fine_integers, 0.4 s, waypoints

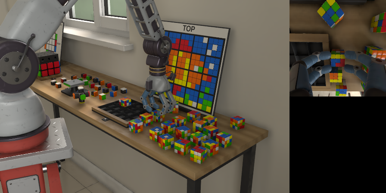R 482 -478 810, 0 0 -100, -91 -41 0, 29, tips 18 -22 131, 18 23 131, -18 22 131, -18 -23 131. Base. Camera -568 -62 1286, 89 -31 -34, -34 -94 -2
48229,-47821,81012,26326,-17120,58,2892,1843,-2190,13061,1842,2303,13097,-1842,2249,13072,-1842,-2300,13095,0,0,0

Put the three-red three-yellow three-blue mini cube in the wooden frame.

48235,-47833,81877,26322,-17116,71,1407,1843,-1869,12844,1842,1492,12721,-1842,1504,12749,-1842,-1500,12773,-1,-1,0
